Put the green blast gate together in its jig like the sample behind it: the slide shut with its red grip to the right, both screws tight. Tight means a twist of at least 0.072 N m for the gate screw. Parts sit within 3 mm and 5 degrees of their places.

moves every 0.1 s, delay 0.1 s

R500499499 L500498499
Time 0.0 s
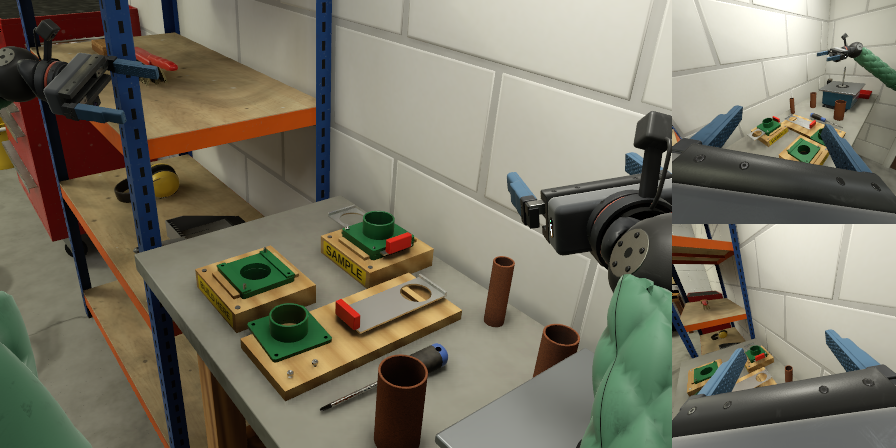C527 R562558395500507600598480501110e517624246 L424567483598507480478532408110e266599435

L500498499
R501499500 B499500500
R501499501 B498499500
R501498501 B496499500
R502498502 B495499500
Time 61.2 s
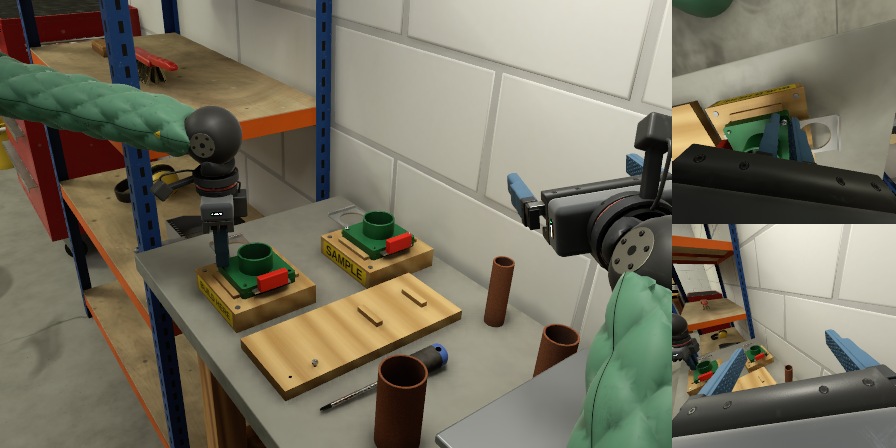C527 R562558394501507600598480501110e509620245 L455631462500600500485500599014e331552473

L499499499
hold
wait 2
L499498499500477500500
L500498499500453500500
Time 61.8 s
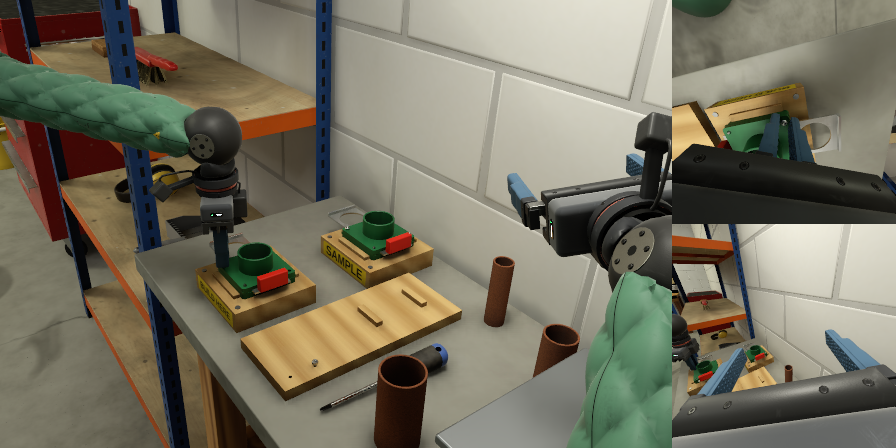C527 R562558394501507600598480501110e509620245 L455631462500600500483500598014e331552473

L500498499500442500500
L500499499500441500500
L499498499500442500500
L499499499500441500500
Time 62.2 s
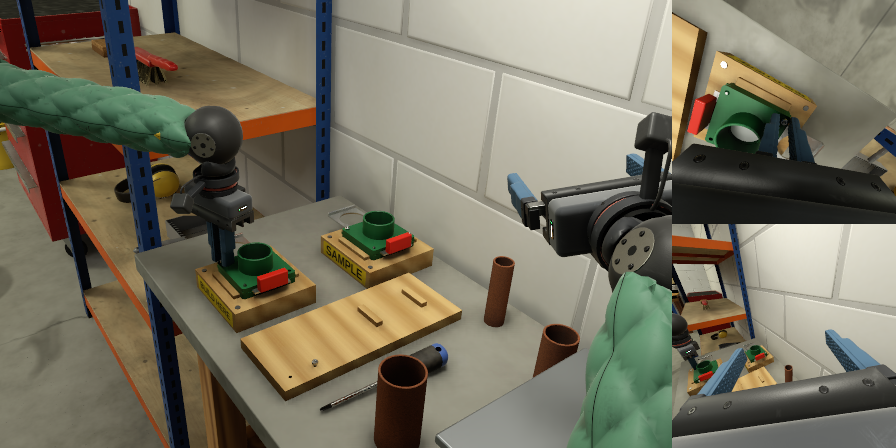C527 R562558394501507600598480501110e509620245 L455631462500600500416500555014e330555472

L500498499500441500500
L500499499500441500500
L499498499500442500500
L499498499501441500500e504509497
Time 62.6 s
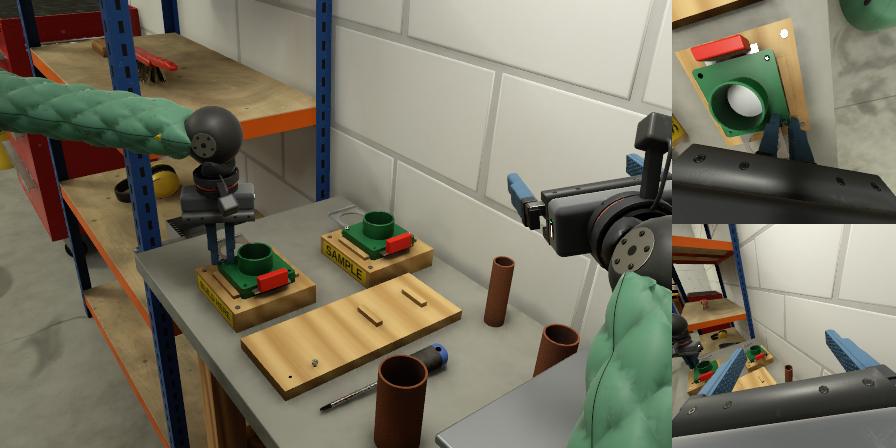C527 R562558394501507600598480501110e509620245 L455630462500600499406499465014e330561470

L500499499501442500500
L500498499500442499500
L499499499500442500500
L499498499500441500500
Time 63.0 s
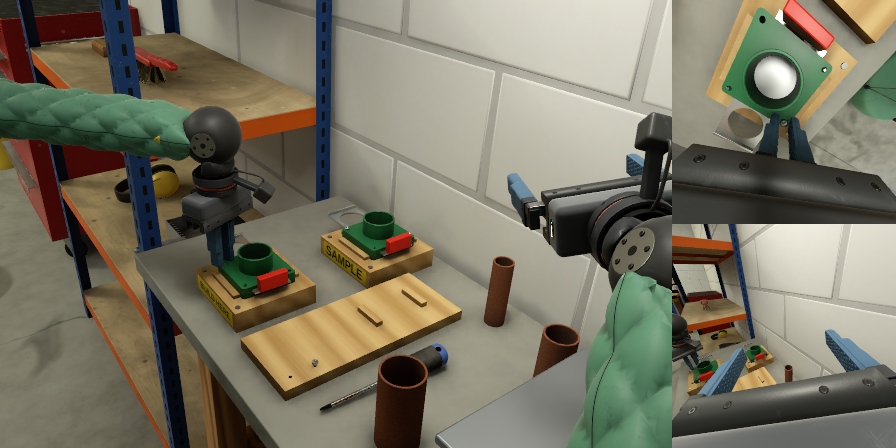C527 R562558394501507600598480501110e509620245 L455630462500600500453500412014e329563469

L500499499500441500500
L500499499501440500500
L500498499501441500500
L500498499500441500500e505512496
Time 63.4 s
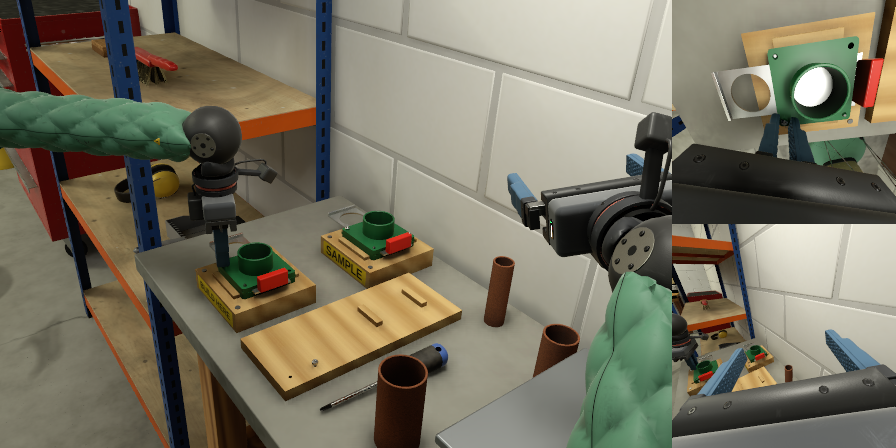C527 R562558394501507600598480501110e509620245 L455630462500600500544500410014e329569467

L499499499500441500500
L499499499500441500500
L499499499500442500500
L500498499500442500500
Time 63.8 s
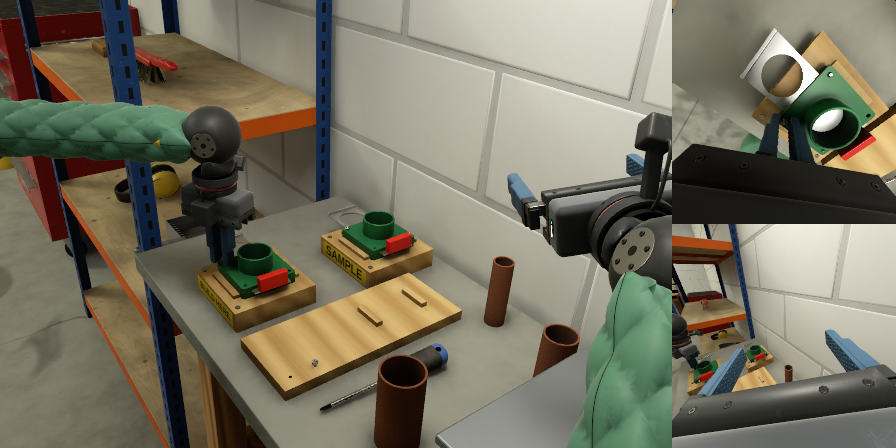C527 R562558394501507600598480501110e509620245 L455630462500600500593500464014e328573466

L500498499500442500500
L500499499500445500500
L499499499500465500500
L499498499500486501500
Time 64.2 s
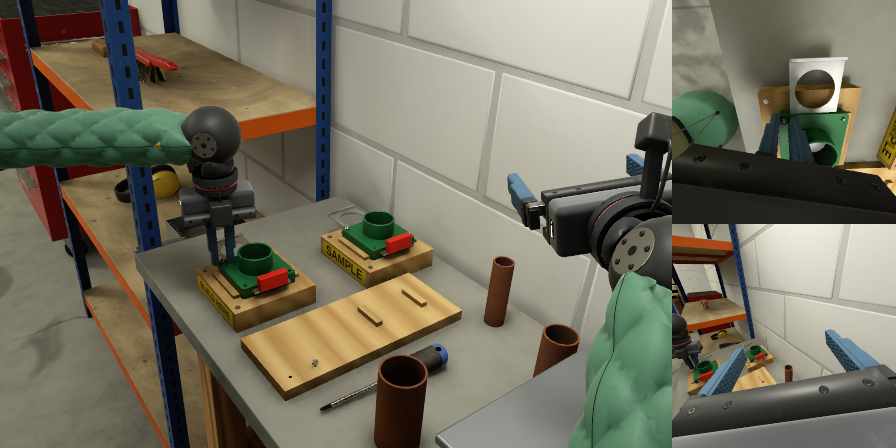C527 R562558394501507600598480501110e509620245 L455630462500600500592500539014e328579463

L499498500
L500498500501500500495
hold
hold
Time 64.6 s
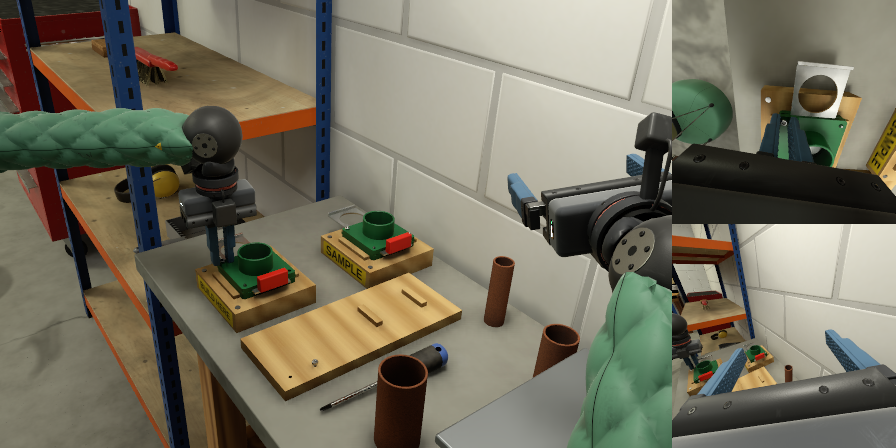C527 R562558394501507600598480501110e509620245 L455630462500600500590500544009e329580463

L499499499500500500497
hold
hold
L500499499500504500500
L500499499500523500500
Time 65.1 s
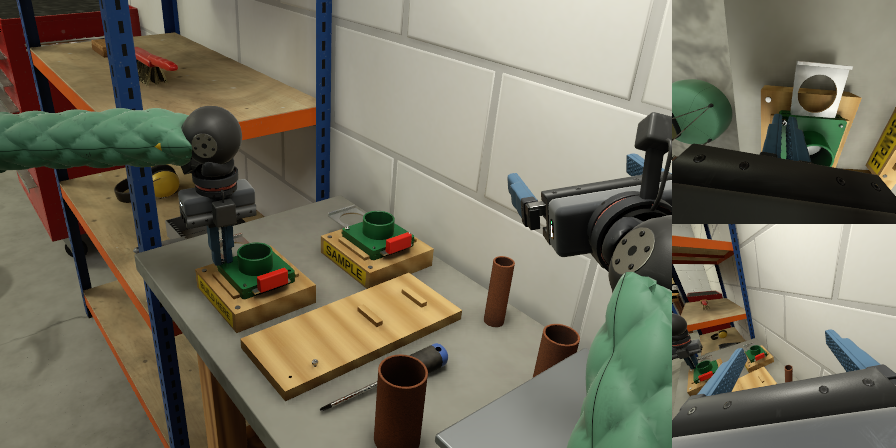C527 R562558394501507600598480501110e509620245 L455630462500600500590500544008e329580463

L500499499500544500500
L499499499500556500500
L499499499500559500500
L499499499500558500500
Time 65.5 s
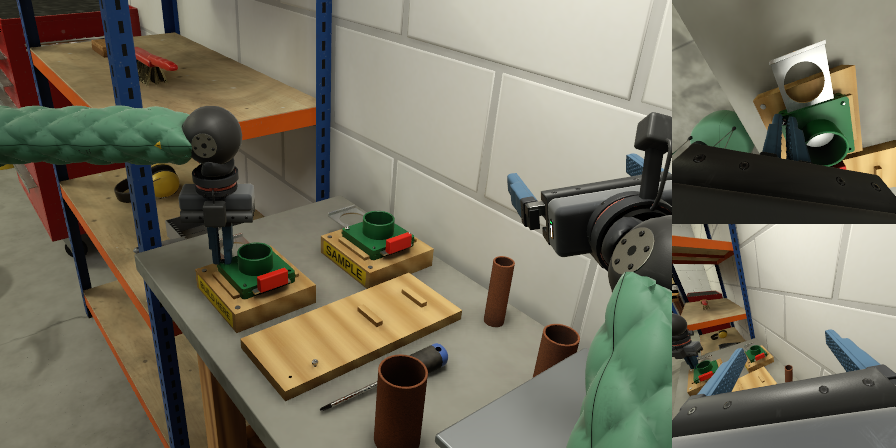C527 R562558394501507600598480501110e509620245 L455630462500600500599500484008e328575465

L500499499500559500500
L500499499500558500500e506486506
L499499499500558500500
L499499499500558500500
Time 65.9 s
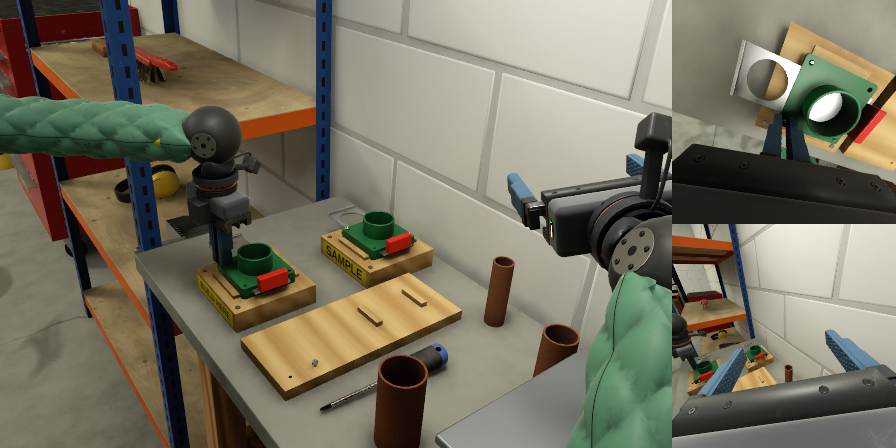C527 R562558394501507600598480501110e509620245 L455630462500600500554500416008e329568468

L499499499500558500500
L500499499500559500500
L500499499500558500500
L500499500500559500500
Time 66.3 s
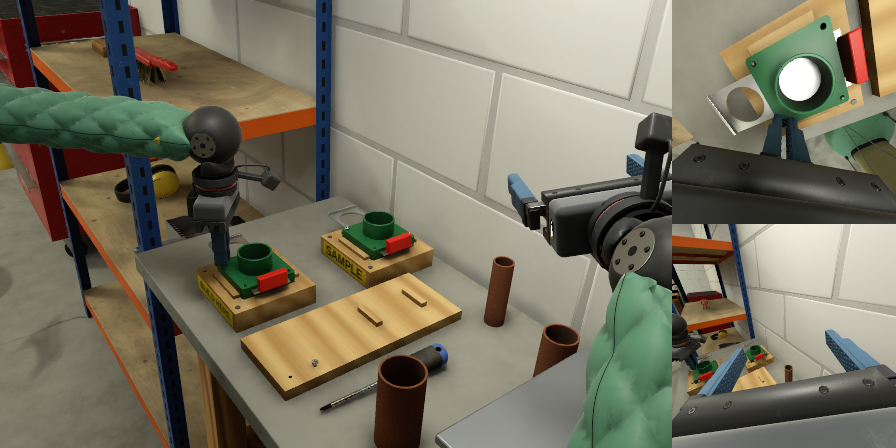C527 R562558394501507600598480501110e509620245 L455630462500600500484500401008e329565469

L499499500500558500500
L499499500500559500500
L499499499500559500500
L500499499500559500500
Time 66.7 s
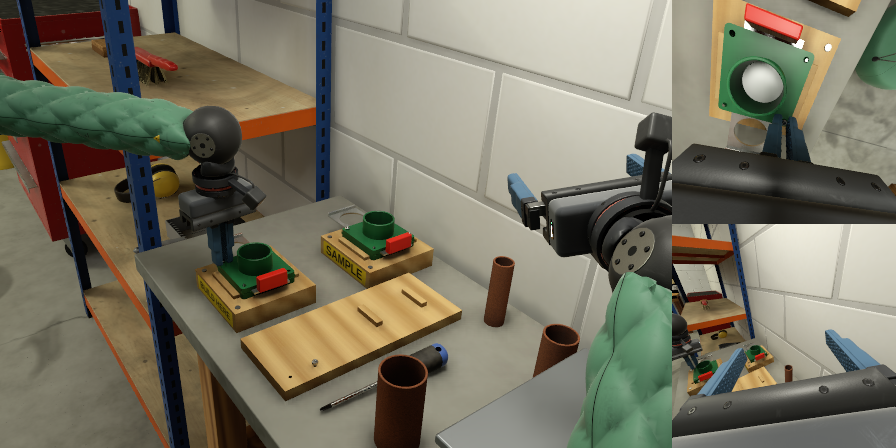C527 R562558394501507600598480501110e509620245 L455630462500600500411500455008e329560470

L500499499500558500500
L499499499500558500500
L499499499500559500500e508490503
L499499499500559500500
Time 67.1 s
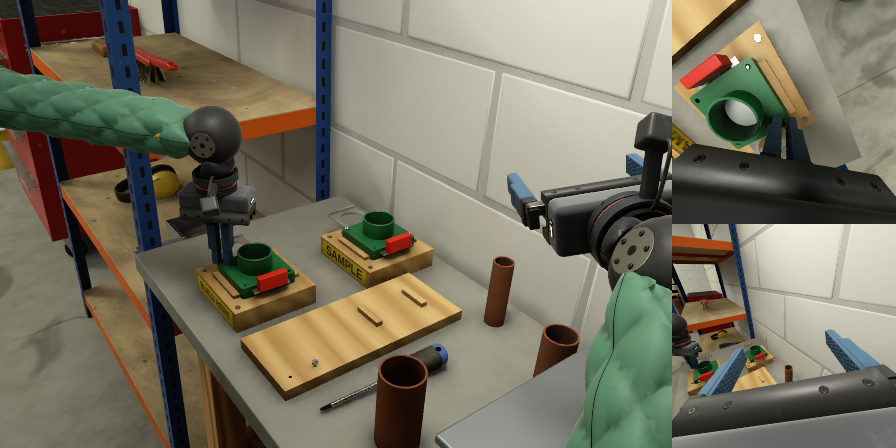C527 R562558394501507600598480501110e509620245 L455630462500600500403500526008e330558471

L500499499500559500500
L500499499500559500500
L500499499500555500500
L500499499500536500500
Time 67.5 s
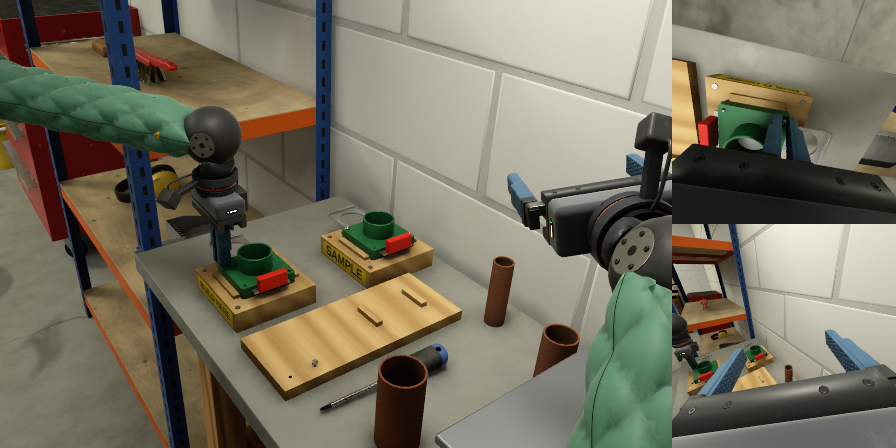C527 R562558394501507600598480501110e509620245 L455630462500600500455500589008e331553472

L500499499500514500506
hold
hold
hold
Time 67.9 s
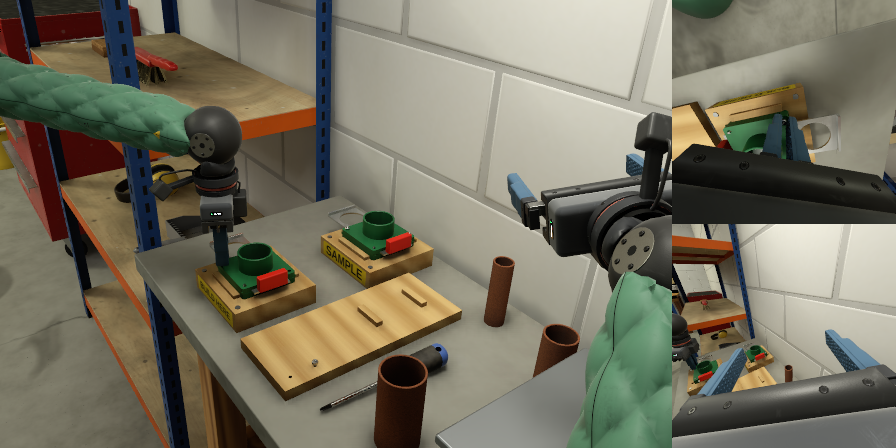C527 R562558394501507600598480501110e509620245 L455630462500600500485500599008e331552473

hold
hold
hold
L499498499500477500500
L499498499500454500500
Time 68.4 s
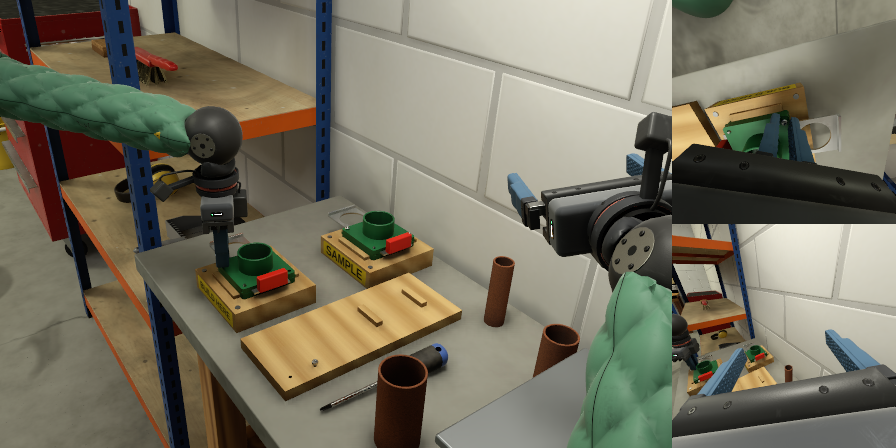C527 R562558394501507600598480501110e509620245 L455631462500600500482500598014e331553473

L499499499500444500500
L500498499500443500500
L500498499500442500500
L500498499501442500500e505508498
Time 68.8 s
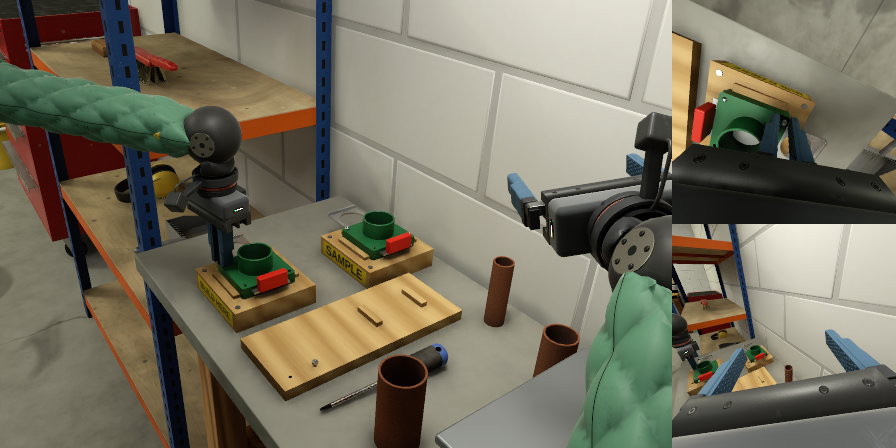C527 R562558394501507600598480501110e509620245 L455631462500600499423500564014e330556472

L499499499501443500500
L500499499500443500500
L499499499500442500500
L500498499500443500500
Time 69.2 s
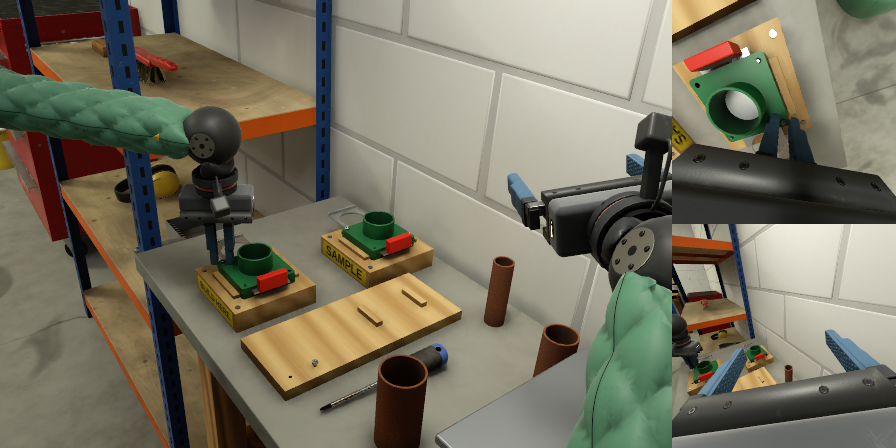C527 R562558394501507600598480501110e509620245 L455631462500600500401500487014e330559471

L499498499500442500500
L500498499500443500500
L499499499500442500500
L500499499500442500500
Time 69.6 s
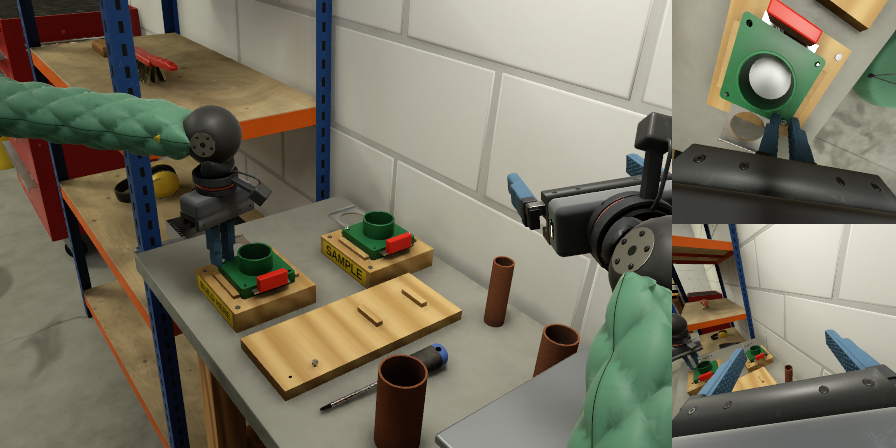C527 R562558394501507600598480501110e509620245 L455630462500600500442500418014e329563469

L500499499501443500500e505511496
L500498499501442500500
L500498499500443500500
L499499499500443500500
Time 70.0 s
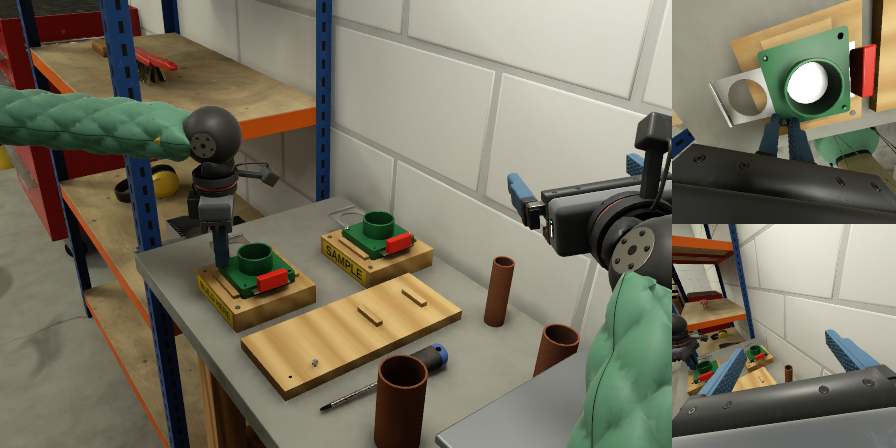C527 R562558394501507600598480501110e509620245 L455630462500600500531500405014e329569467

L500498499500443500500
L499499499500443500500
L499498499501441500500
L499499499501442500500e506513495
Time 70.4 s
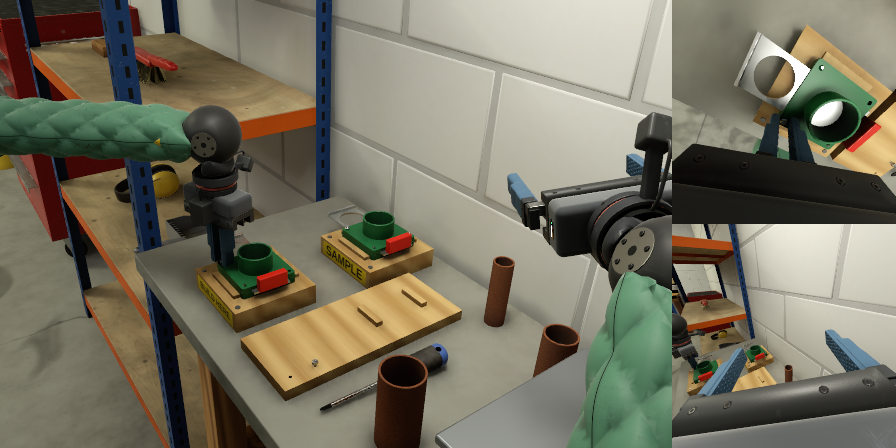C527 R562558394501507600598480501110e509620245 L455630462500600500586500449014e328573466

L500498499500442500500
L500499499500446500500
L500498499500465500500
L499499499500486500500
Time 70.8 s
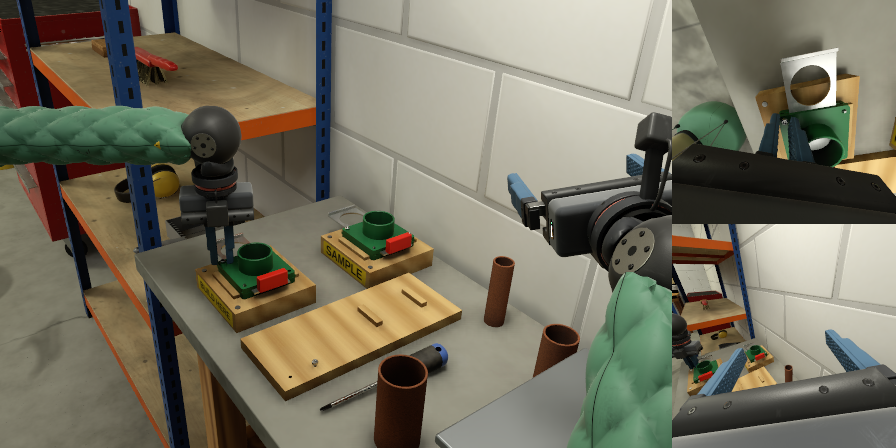C527 R562558394501507600598480501110e509620245 L455630462500600500596500527014e328578464

hold
L499499499500500500495
L500498499
L500498499500501500495
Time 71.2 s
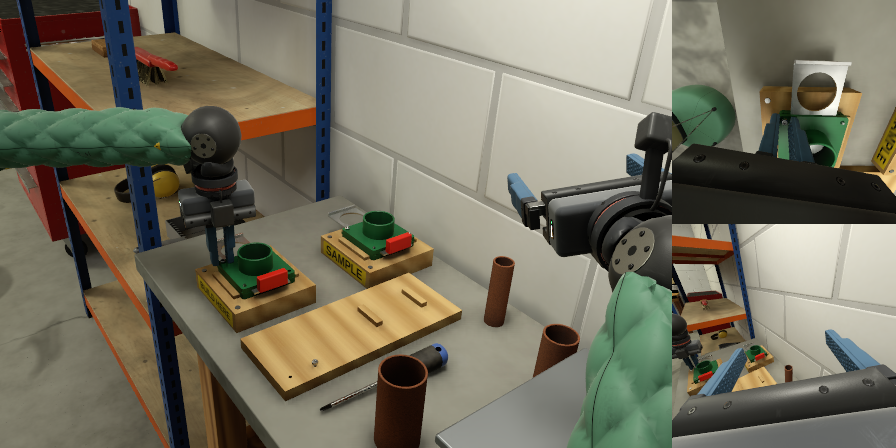C527 R562558394501507600598480501110e509620245 L455630462500600500592500539009e328579463

L500498499500500500497
hold
hold
L499498499500504500500
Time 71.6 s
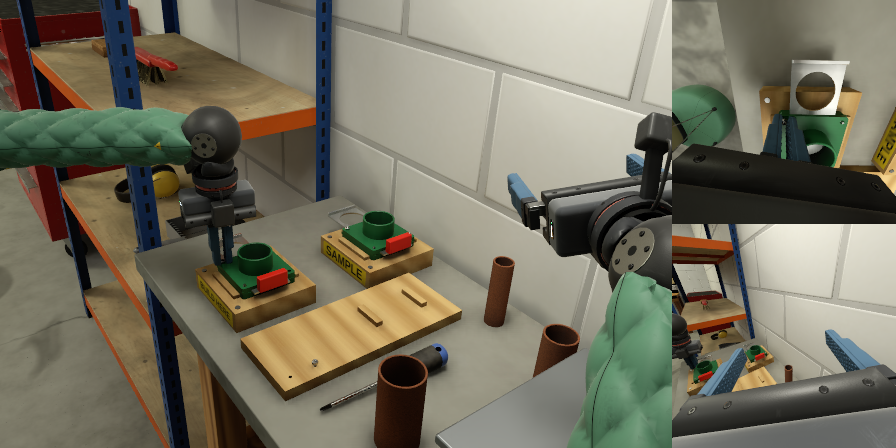C527 R562558394501507600598480501110e509620245 L455630462500600500592500539008e328579463

L499498499500523500500
L499498499501544500500
L500498499501555500500
L500498499500557500500
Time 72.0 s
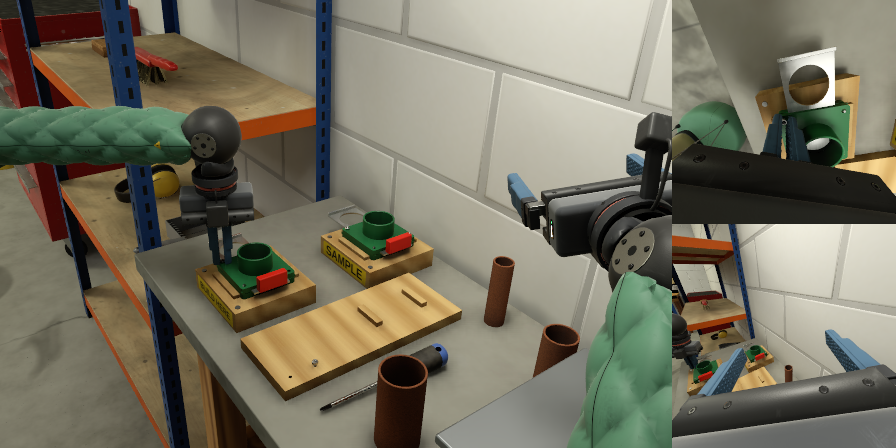C527 R562558394501507600598480501110e509620245 L455630462500600500600500508008e328577464

L500498500500558500500
L500498499500557500500
L499498499500558500500
L499498499500557500500
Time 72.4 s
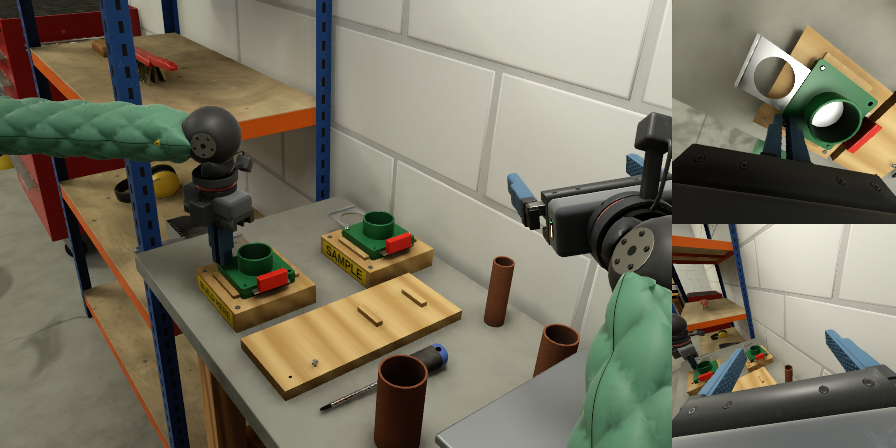C527 R562558394501507600598480501110e509620245 L455630462500600500574500432008e328571466

L499498499500558500500
L500498499500557500500e507489504
L500498499500558500500
L500498499500557500500
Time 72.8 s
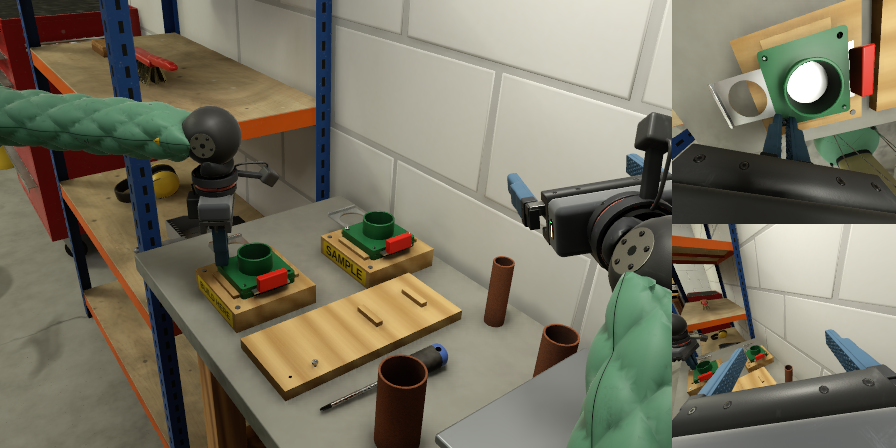C527 R562558394501507600598480501110e509620245 L455631462500600500500500400008e329566468

L500498499500557500500
L500498499500559500500
L499498499500558500500
L499498499500557500500
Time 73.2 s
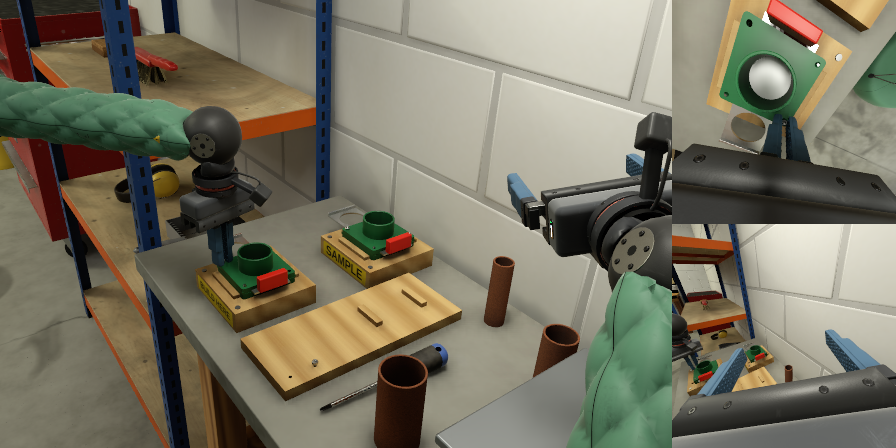C527 R562558394501507600598480501110e509620245 L455631462500600500427500432008e329562470

L499498499500558500500
L500498499500558500500
L500498499500557500500e508491503
L499498499500558500500
